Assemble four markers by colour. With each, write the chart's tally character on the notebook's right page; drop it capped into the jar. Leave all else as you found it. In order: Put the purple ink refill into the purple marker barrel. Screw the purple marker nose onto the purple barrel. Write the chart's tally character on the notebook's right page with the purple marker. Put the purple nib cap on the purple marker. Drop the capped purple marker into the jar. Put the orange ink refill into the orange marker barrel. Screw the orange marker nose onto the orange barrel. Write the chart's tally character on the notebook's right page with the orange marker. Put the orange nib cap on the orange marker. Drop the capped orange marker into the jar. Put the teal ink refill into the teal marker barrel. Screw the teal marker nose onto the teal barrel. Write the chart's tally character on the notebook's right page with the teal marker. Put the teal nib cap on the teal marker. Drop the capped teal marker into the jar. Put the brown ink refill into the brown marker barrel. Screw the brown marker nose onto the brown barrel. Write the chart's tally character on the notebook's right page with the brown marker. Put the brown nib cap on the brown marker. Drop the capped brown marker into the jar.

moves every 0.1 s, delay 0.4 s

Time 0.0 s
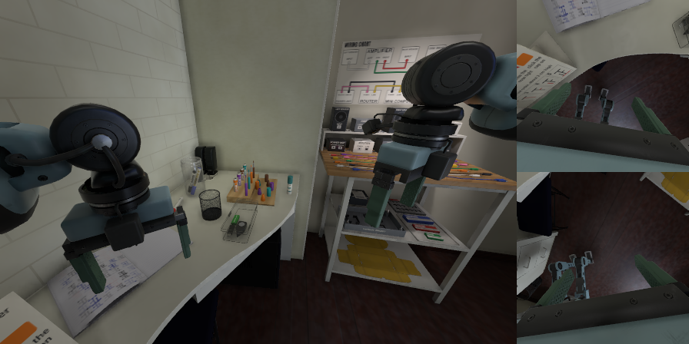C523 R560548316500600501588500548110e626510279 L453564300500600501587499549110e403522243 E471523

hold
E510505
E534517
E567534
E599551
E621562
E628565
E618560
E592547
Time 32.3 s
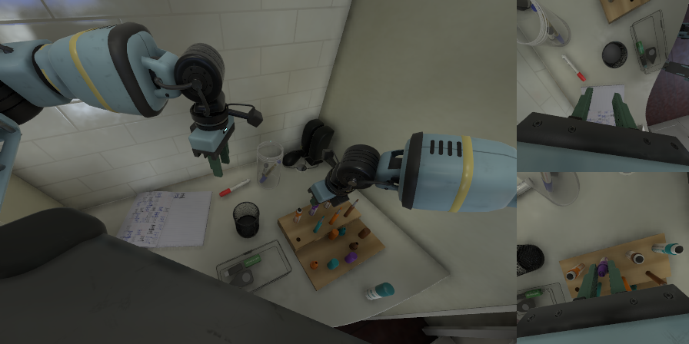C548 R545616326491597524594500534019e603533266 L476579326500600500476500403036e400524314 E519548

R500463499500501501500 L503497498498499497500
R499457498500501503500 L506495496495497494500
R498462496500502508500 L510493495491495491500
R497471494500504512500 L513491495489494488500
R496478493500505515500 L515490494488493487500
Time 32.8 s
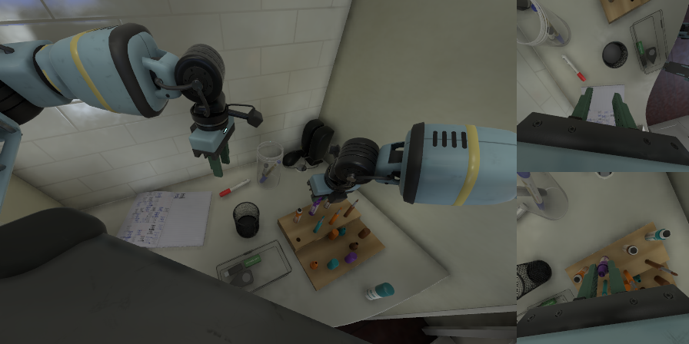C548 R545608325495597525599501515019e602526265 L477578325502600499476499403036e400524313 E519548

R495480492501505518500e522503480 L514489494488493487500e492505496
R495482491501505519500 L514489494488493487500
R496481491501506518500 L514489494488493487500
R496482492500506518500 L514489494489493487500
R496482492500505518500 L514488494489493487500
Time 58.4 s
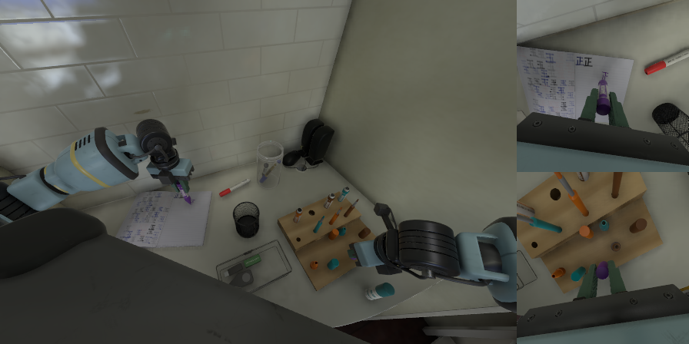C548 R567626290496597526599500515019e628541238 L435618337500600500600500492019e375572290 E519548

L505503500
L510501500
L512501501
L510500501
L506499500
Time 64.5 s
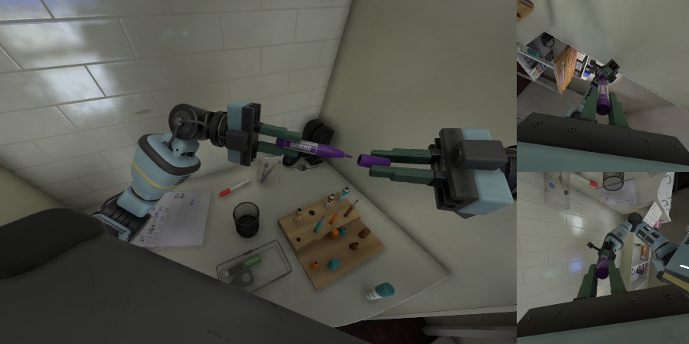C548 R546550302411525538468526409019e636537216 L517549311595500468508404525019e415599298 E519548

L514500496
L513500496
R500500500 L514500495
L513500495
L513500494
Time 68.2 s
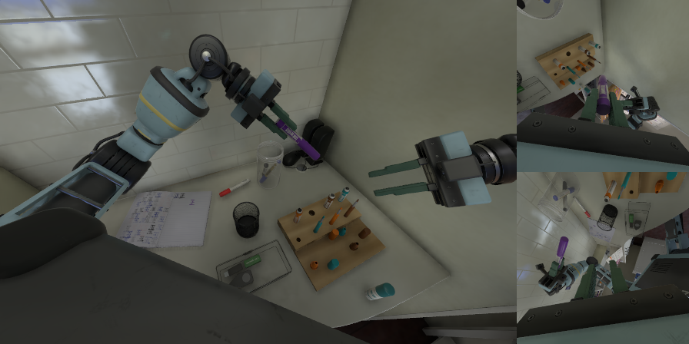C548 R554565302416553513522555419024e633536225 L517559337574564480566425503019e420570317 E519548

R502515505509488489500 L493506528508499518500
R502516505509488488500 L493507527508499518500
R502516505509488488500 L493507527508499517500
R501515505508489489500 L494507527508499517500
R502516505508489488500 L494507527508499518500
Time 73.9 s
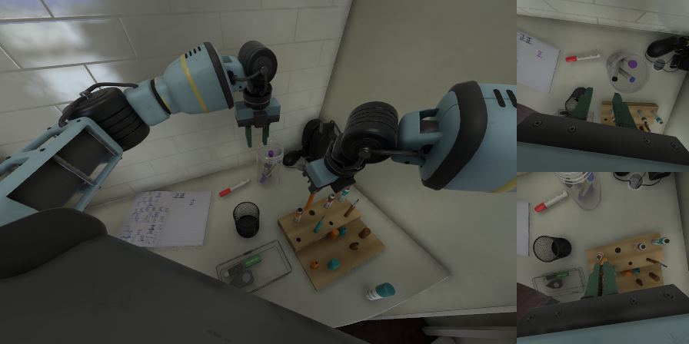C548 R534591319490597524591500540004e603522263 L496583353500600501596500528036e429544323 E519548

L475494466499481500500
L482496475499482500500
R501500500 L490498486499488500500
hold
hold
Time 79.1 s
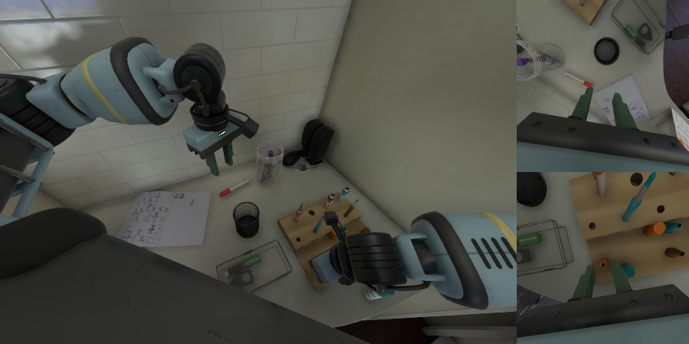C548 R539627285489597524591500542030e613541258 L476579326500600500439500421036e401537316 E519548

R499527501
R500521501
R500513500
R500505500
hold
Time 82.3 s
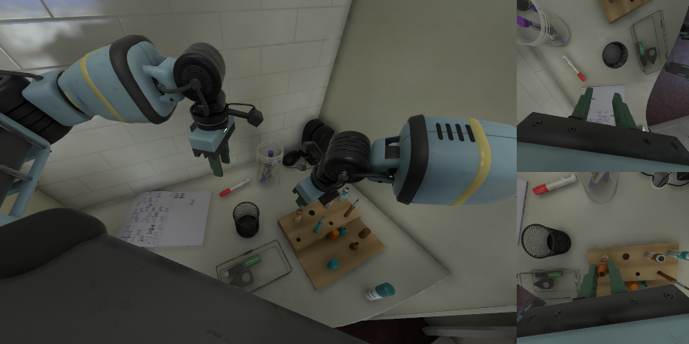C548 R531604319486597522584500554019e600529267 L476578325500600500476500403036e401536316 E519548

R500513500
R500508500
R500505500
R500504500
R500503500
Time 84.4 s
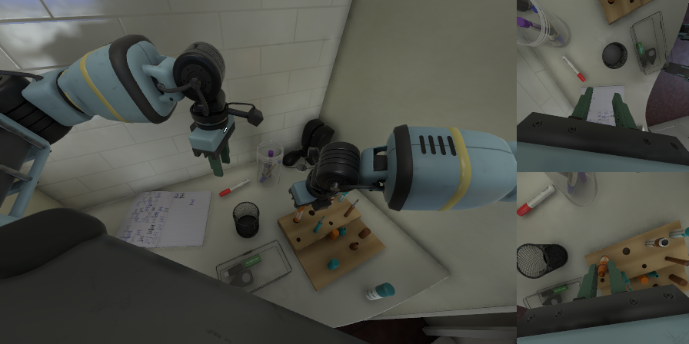C548 R531606319492596525596501528019e599529268 L477578325502600499476500403036e401536316 E519548

R501482494499507518500 L514489494488493487500
R501482494500507518500 L514489494489493487500
R501482494500506518500 L514488494489493487500
R502482494499506518500 L514488494488493487500
R502481495499506518500 L514488494488494486500
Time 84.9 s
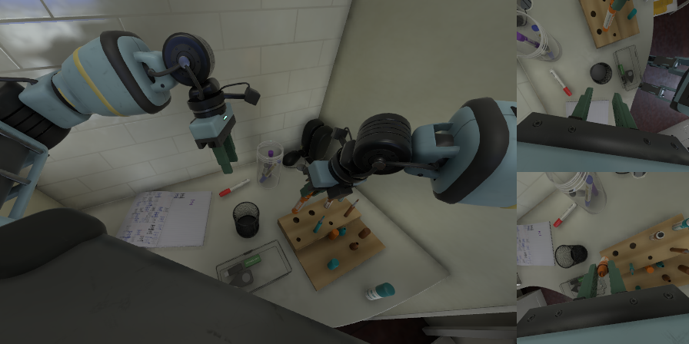C548 R531591316470592526595525520019e610527259 L483573322524595481485484402036e398539315 E519548

R501481495499506518500e517509478 L514488495488494486500
R502481495499507518500 L514487495488493487500
R502480495500507518500 L514487495488493487500
R503481494499506519500 L513488495488493487500
R503480494499506519500 L513487496488493487500
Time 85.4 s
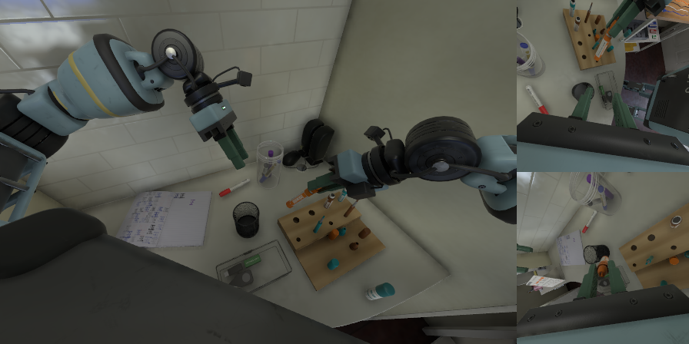C548 R532580313445578530583556508019e622533247 L491566319549580466492466406036e394543313 E519548

R503480495500506518500 L513487496489493487500
R503480495500507518500 L513486496489493486500
R503480495499507518500 L513486496488494486500
R503480495499506518500 L513487496488494487500
R504480495500506518500 L513488497488493487500
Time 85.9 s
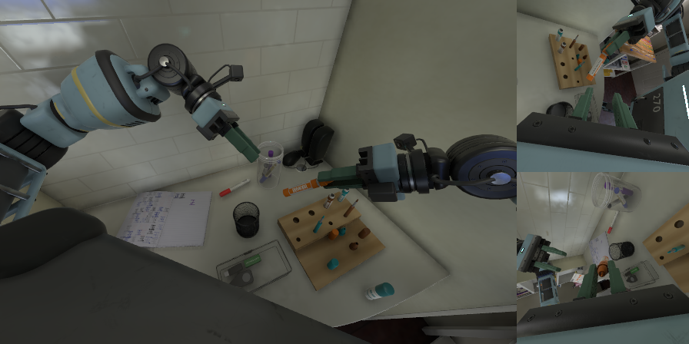C548 R534569310424553538556583498019e631542233 L499559317573554458492446416036e390550310 E519548

R505480494500506519500 L513488497488493487500e496511496
R505479495499506519500 L513490496488493487500e497508497
R505480495499506518500 L513493497489493487500e499510497
R504483496500506515500 L511495498491495489500
R503487497500504511500 L508497498493496492500
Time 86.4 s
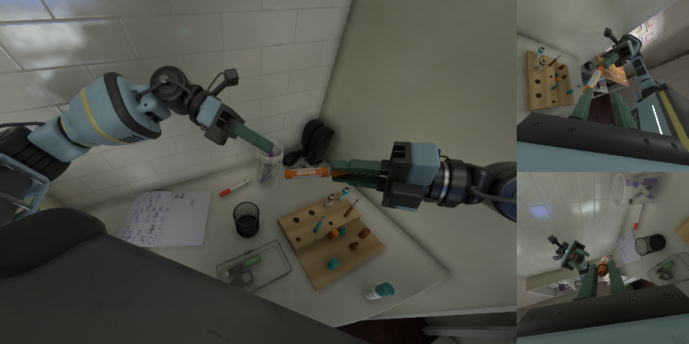C548 R536559307417529547528596492019e634548224 L506552315587528460487433427036e389556308 E519548

R501493499500502506500 L504499499
R500498500
L500500500
hold
hold
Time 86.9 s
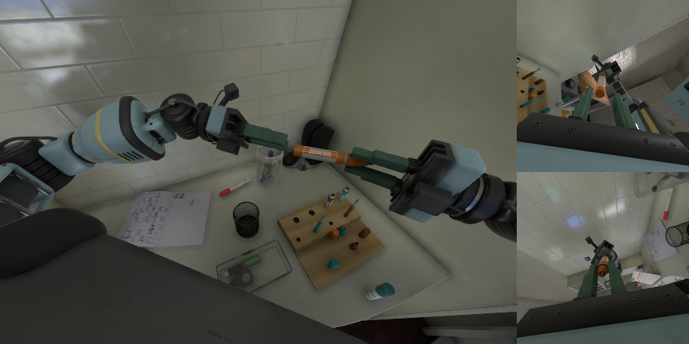C548 R538549304417504556498600490019e635554217 L512548313594502467480423439036e388561307 E519548

L509500495500499499500
L518501491499499498500e510496508
L522501490e513491511
L521500493500499500500e514490511
L519500494e514491510
L515500495e511491508
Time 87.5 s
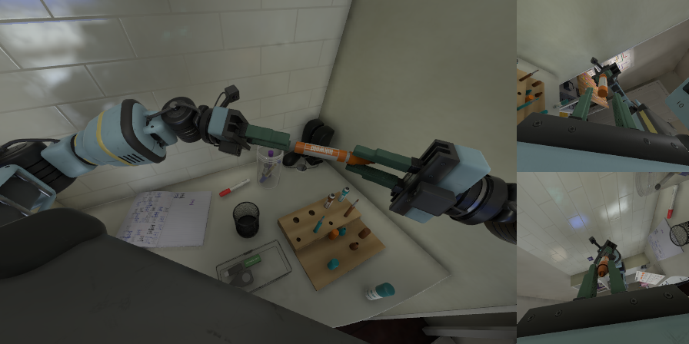C548 R538549304417503556497599490019e635555216 L514548312595500468479423439036e389562307 E519548

L509499497
L504500499
hold
L500500500
L500499500500500500464
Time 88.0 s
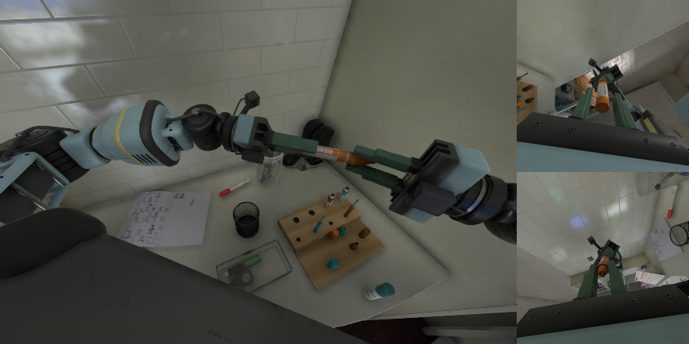C548 R538549304417503556497599490019e635555216 L525549308595499469479423439036e397557313 E519548

hold
L500500500
hold
R500500500499500501500 L500500500504500499500
R500500500492500503500 L500500500522500493500
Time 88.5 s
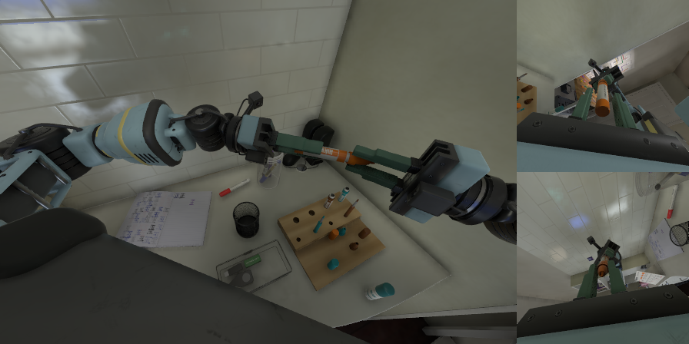C548 R538549304417503556497599490019e635555216 L525549308595499469479423439031e398557313 E519548

R500500500485500505500 L500500500541500486500
R500500500482500506500 L500500500550500482500
R500500500482500506500 L500500500552499482500
R500500499482500506500e501482501 L500500500552499482500
R500500499481500507500 L500500500552499482500
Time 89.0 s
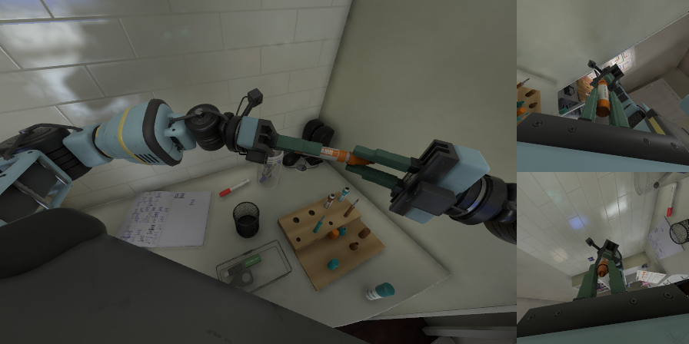C548 R538549304417504556494599485019e635554217 L525549308595499469476434429019e398558313 E519548

R500501500481500507500 L500500501552499482500
R500501500482500506500 L500500501552499483500
R500500499482500506500 L500500500552499482500
R500500499482500506500 L500500500552499482500
R500501499482500506500 L500500501552499482500
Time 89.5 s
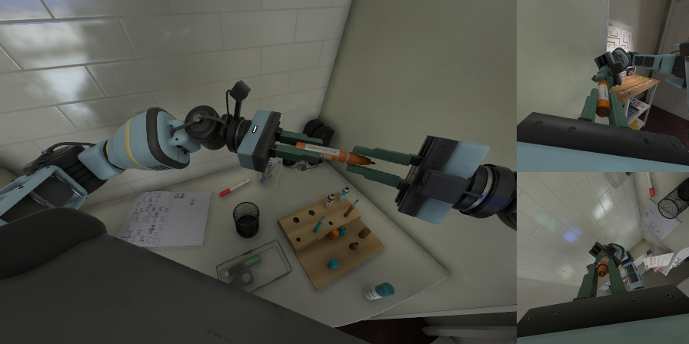C548 R538549304416514553482585450019e636543218 L526549308595499468471540413019e401571311 E519548

R500500499482499506500 L500499501552499482500
R500500499481499506500 L501499501552499482500
R500501499481500506500e499490503 L500499501552499482500
R499501499482500506500 L500500501552499482500
R500501499482499506500 L500499501552499481500
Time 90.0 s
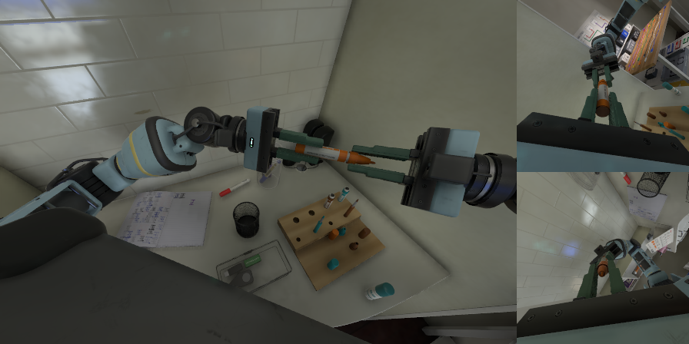C548 R538549304415520548474563427019e635540219 L526549308595500468493598479019e404579309 E519548

R500501499481500506500 L500499501552500481500
R500501499481500506500 L501499501552500482500
R500500499482499506500 L500498500551499482500
R500500499482499506500 L500499500552499481500
R500501499481500506500 L500499500552500481500
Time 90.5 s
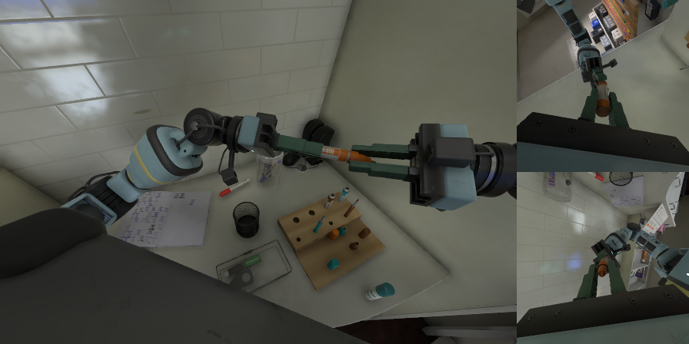C548 R538549304411524540468530410019e634536222 L526549308595500469523568569019e410588305 E519548

R500501499481500506500e498492504 L500499500552500482500
R500501499482500506500 L500499500552500482500
R500500500482500505500 L500499500552500481500
R501500500482500505500 L500499500552500481500
R501500500482500506500 L500499500552500482500
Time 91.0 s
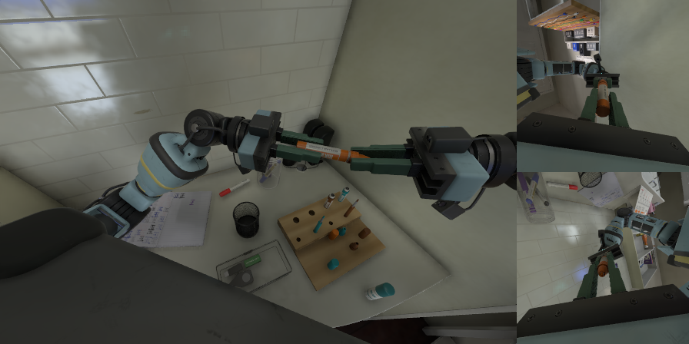C548 R538549304408525531466493406019e633534224 L526549308595500469530471591019e416595302 E519548

R500501500481500506500 L500499500552500482500
R500500500483500506500 L500500500549500483510
R500500500490500503500 L500499499530500489500
L500500499511500496500
hold
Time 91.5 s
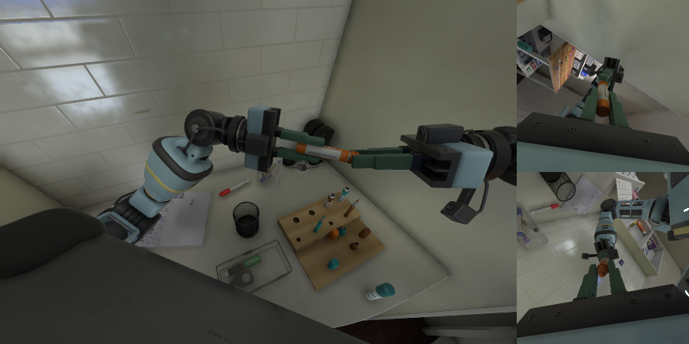C548 R538549303405524522469458415019e632532227 L526548308595500469507403522019e421599300 E519548

hold
hold
R501500500508500498500 L500500500477500507500
R500500500515500495500 L500500500455501515500
R500500500518500494500 L500499499448501517500
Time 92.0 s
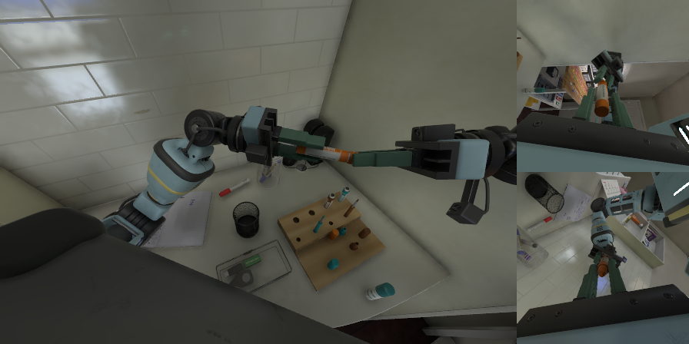C548 R538549303404522518472443423019e632532228 L526548308595499469491404475029e423601298 E519548

R500500500519500494500 L500500500448501518500
R500501500519500494500 L500500500448501518500
R500500500518500494500e501498496 L500500500448500518500
R500500501518500494500 L500500500448500517500
R500500500517500494500 L499500500450500516500
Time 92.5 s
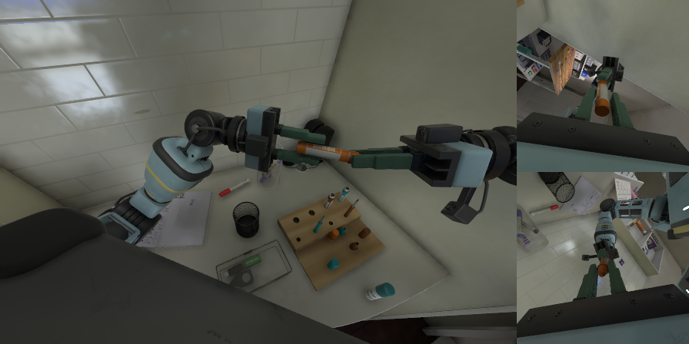C548 R538549304406524523469463412019e632533227 L526548308595499468511408537029e421599300 E519548

R500500500513500495500 L500500500462500513500
R500500500509500497500 L500500500475501509500
R501500501506500498500 L500500500481501506500
R501500500506500498500 L500501500483500506500
R500500500506500498500 L500500500484500506500
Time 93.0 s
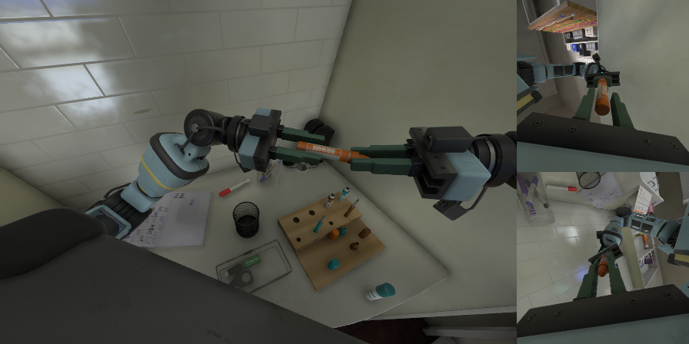C548 R538549304409526532466498406019e633533224 L526548308595499469530482594029e416595302 E519548

R499500500507500498500 L500499500481500506500
R500500500511500496500 L500500500468500510500
R500500500516500495500 L500500499455500515500
R500500500518500494500 L500500500449500517500
R500500500518500494500 L500500500448501518500
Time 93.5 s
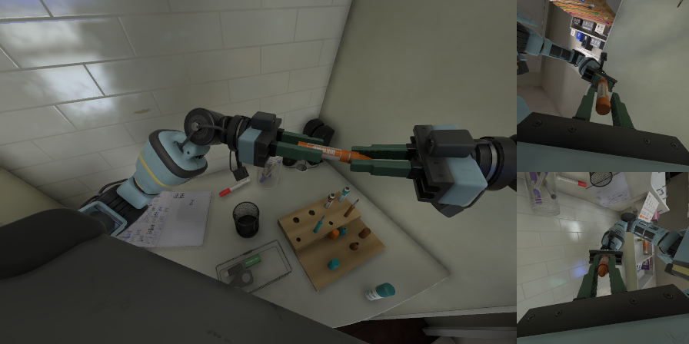C548 R538549304410526535467511406019e634534223 L526548308595499468531520593029e414592304 E519548

R500499501518500494500 L500500500448501518500
R500500501518500494500 L500500500450501517500
R500500500513500496500 L500501500462500513500
R500500500508500497500 L500501500476500508500
R500499500507500498500 L500500500482500506500
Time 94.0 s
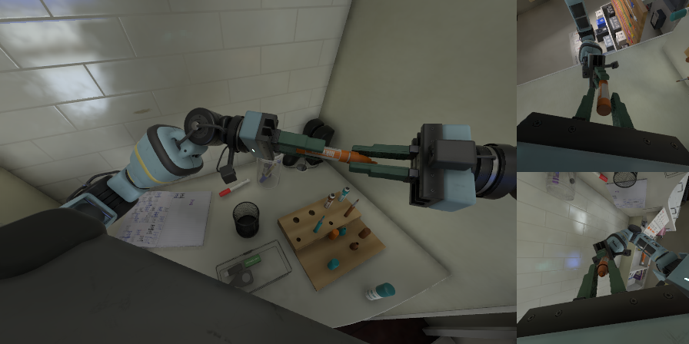C548 R538549304413523544470546416019e635537220 L526548307595499469511594532029e408585307 E519548

R500500500506500498500 L500500501483500506500
R500500500506500498500 L499499500483500506500
R500500500507500498500e500501499 L500500500481500507500
R500500500511500496500 L500500500468501510500
R500500500516500495500 L500500500455501515500
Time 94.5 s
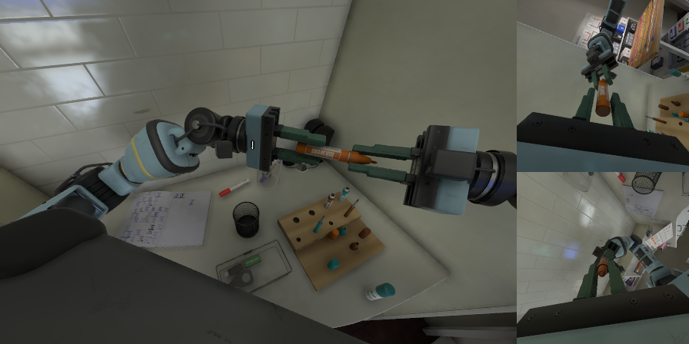C548 R538549304414520547473561426019e635539219 L526548308595499469496599484029e406581308 E519548

R500500500518500494500 L500500500450501517500
R501499500518500494500 L500500499448501518500
R500499500518499494500 L500500500448500518500
R500500500518499494500 L500500500448500518500
R500500500519500494500 L500500500448501518500
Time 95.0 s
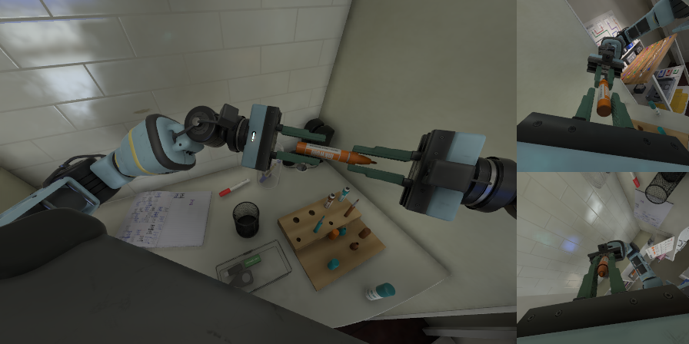C548 R538549304416516551478577440019e635541218 L526548308595499468478570432029e403575310 E519548

R500499500519500494500 L500500500448501517500
R500499500518500494500 L500500500448500518500
R499500500517500495500 L500500500452501517500
R500500500511500497500 L500500500470501510500
hold
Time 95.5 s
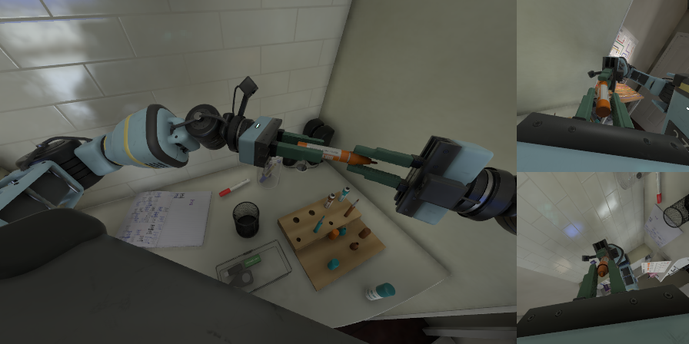C548 R538548304417508555490595471019e636548217 L526548307595499468469473409029e400564312 E519548

hold
L499500499501500500471
hold
L500500500
hold
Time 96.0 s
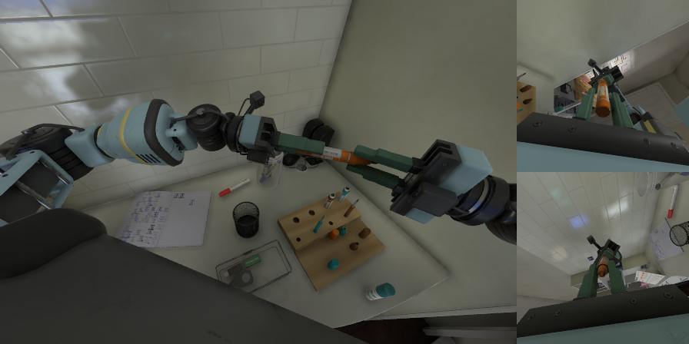C548 R538548304417502556496599491019e635555216 L526548308595499468479423440029e398557313 E519548

R500500500499500500500 L500499500503500498500
R499500500492500503500 L500499500522500492500
R499501500485500505500 L500500500542500486500
R500501500482500506500e502478501 L501500500550499483500
R500501500481500506500 L501500500551499482500
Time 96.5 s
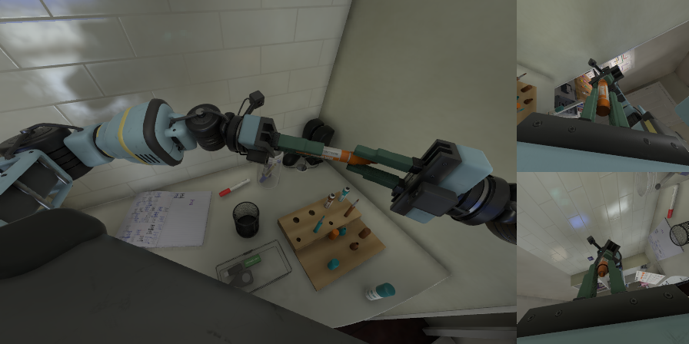C548 R538548304417502556496599490019e635555216 L526548307595499468479424439019e398557313 E519548

R500500500481500506500 L501499500552499482500
R500501500481500506500 L501500500552499482500
R499501500482500506500 L500500500552499482500
R499501500482500506500 L500500500552500482500
R499500500481500506500 L501499500552500482500
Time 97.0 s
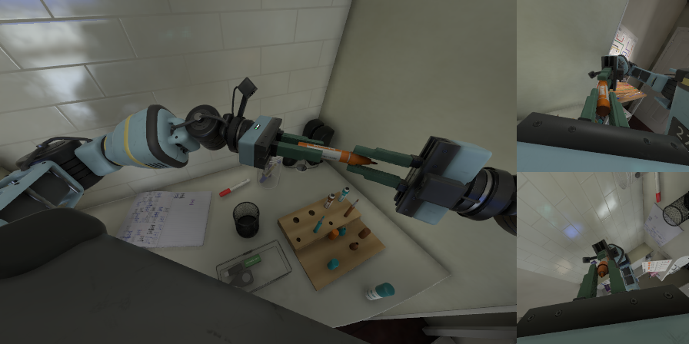C548 R538549304417511554485590459019e636545217 L526549308595499468469509405019e400566312 E519548

R500500500482500506500 L501499500552499482500
R500501499482500506500 L501499500552499482500
R500501499481500506500 L501499500552500482500
R500501500481500506500 L501499501552500482500
R499501500482500506500 L500500501552499481500
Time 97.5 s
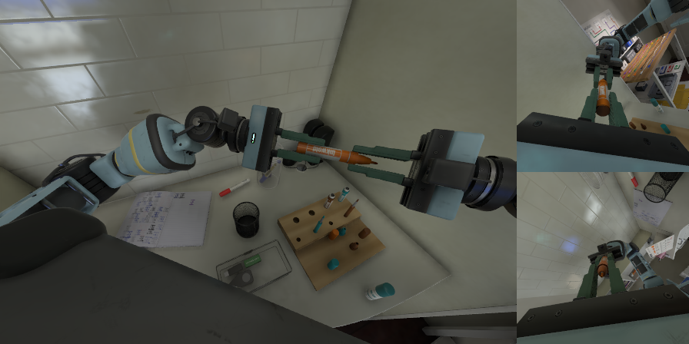C548 R538549304415519549475568431019e635539219 L526549307595500469487591460019e404577309 E519548

R499501499482500506500 L500500500552499481500
R500500499482499506500 L500499500552500482500
R500500499482500506500 L501499500552500482500
R500501500481500506500 L501499500551500481500
R500500500481499506500e497493507 L500499500551500481500
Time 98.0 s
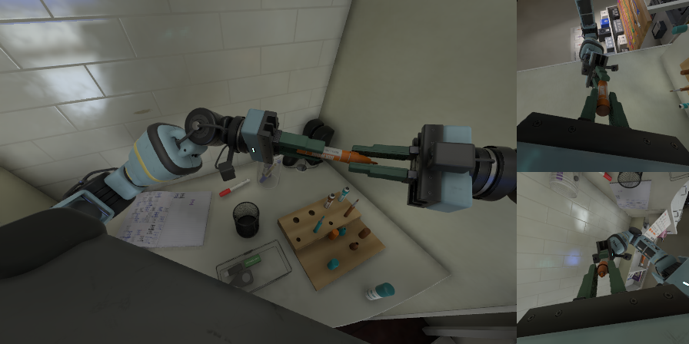C548 R538549304413523543469540414019e635537220 L526549307595500469516587546019e408585307 E519548

R499500500482500506500 L500499500552499482500
R500501499482500505500 L500499500552500482500
R500500499482500506500 L501499500552500482500
R500501500482500506500 L501500500552500481500
R500501500481500506500 L500500500552500481500
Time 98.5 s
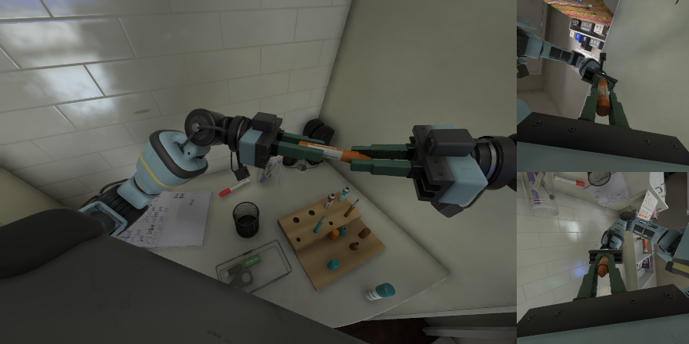C548 R538548304409526533466501406019e633533223 L526548307595500469531492595019e415593303 E519548

R500500500481500506500 L500499500552499482500
R500500500482500506500e497496505 L500499499552499482500
R500500500482500506500 L500499500552500482500
R500500500483500505500 L500499500552500482500
R500500500490500503500 L500500500551500482500
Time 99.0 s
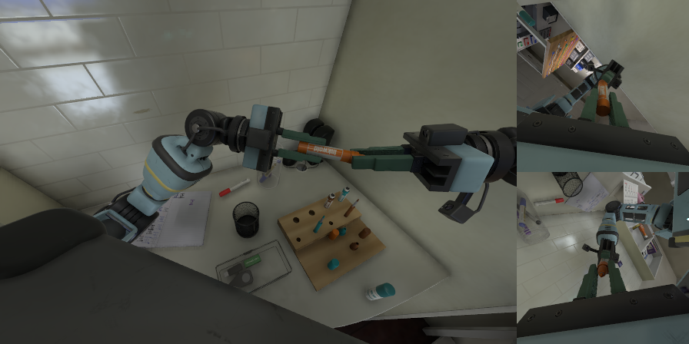C548 R538549303406524524469464412019e632532226 L526548307595499469513410541019e421598300 E519548

R500500500496500501500 L500500499547500483500
L500500499530500490500
L500500499512500497500
hold
hold
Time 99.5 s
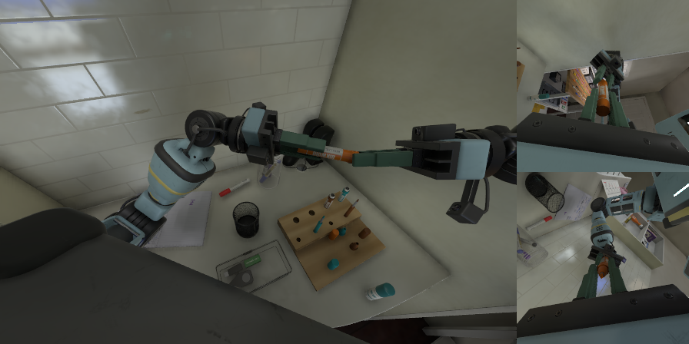C548 R538549303404522518472443423020e632532228 L526548307595499469482415450019e425602298 E519548

R500500500500501500510
hold
hold
hold
R502500499 L499500501
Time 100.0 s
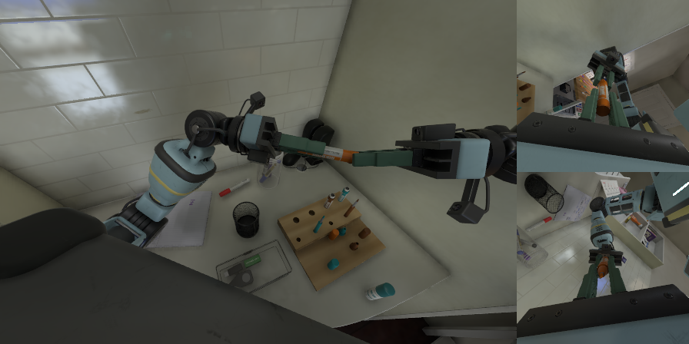C548 R538549303404522518472443423020e632532228 L526548307595499469480421442019e425602298 E519548

R512500496 L490500504
R522501492501499500500 L481501509499499501500
R523505488504495499500 L478504514499497506500
R517509486507492497500 L478507518499495512500
R508512486509489496500e501503498 L480509521498494515500
R502513486510487496500e499501504 L482511521498493516500
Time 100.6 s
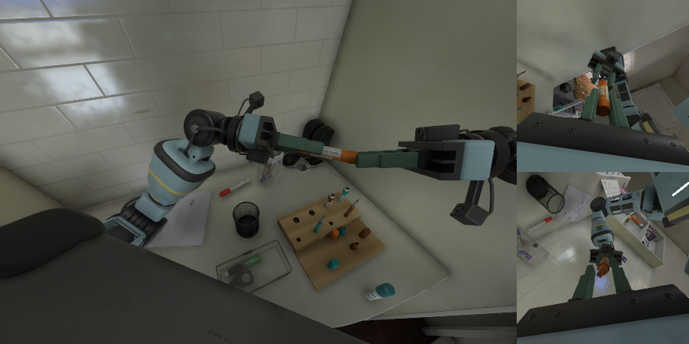C548 R541549302404522519472443423030e633533224 L523548308595500469481421442019e422602297 E519548

R499515487511486495500 L484511521498493517500
R498516487512486495500 L483511521498493517500
R497516487512485495500 L483511521498492517500
R497516487512485495500 L483511521497492517500
R498516488512486495500 L482511521498493517500
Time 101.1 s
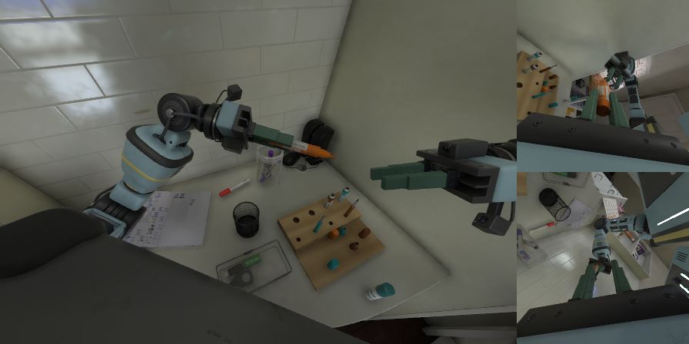C548 R548554295403525507482455412030e634535223 L514552317596519477503418443019e411594301 E519548

R499517489512486495500 L481512520498493517500
R499516491512486495500 L481512519498493517500
R500516492512486495500e496498510 L480514518498493517500
R501517494512486495500 L478515516498493517500
R501517495512486495500 L476516515498493516500
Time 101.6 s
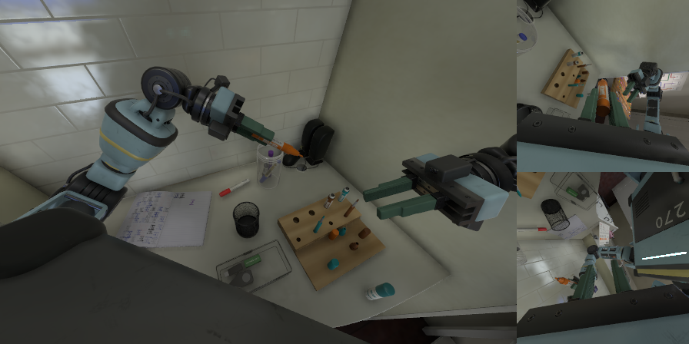C548 R546563289407535488504477403030e633537227 L504558329587548489536421450019e404582307 E519548

R501517496512486495500 L475517514498493516500
R501517498512486495500 L474520513498493516500
R503517500512486495500 L472522510498493516500
R503518501512486495500 L470524509498493516500
R503518503512486495500 L468526506498493515500
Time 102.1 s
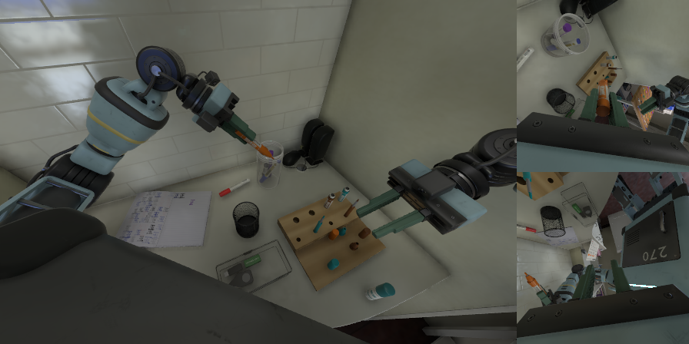C548 R546573284418550473532500405030e630537234 L491567339567574497568437461019e399571310 E519548

R504517504512486494500e493496512 L466529504498493515500
R505517506512486494500e492496513 L464533501498494515500
R505517507512486495500e492499513 L462535499498494515500
R505518507512486495500e493501511 L460537498498494514500
R505518508512486495500e494500509 L459538496498494514500
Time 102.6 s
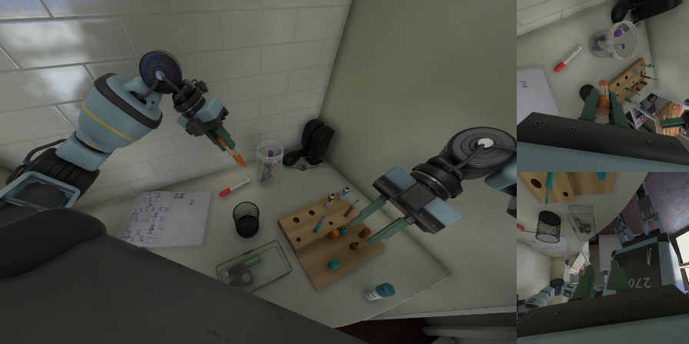C548 R548582285430563466554515417030e627538239 L476578344545589501586457472019e395568308 E519548

R505517509512486495500 L459538496498494514500
R506518509512486495500 L462538496498495513500
R506517509512486495500 L473532497499496511500
R505518509512486495500 L484526498499497508500
R505518510512486495500 L493519499499498505500
